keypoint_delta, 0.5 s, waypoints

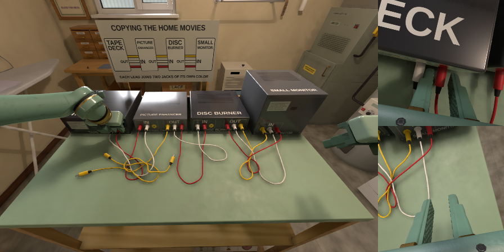R 378 280 249, 1 89 45, 100 -1 0, 22. L -294 408 440, 0 90 44, 100 0 0, 22. Base. Head 0 41. Camera 453, 0 66 75, 100 0 0

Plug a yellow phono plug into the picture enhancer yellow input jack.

R500500500 L501497497494498503503498502 B500500500
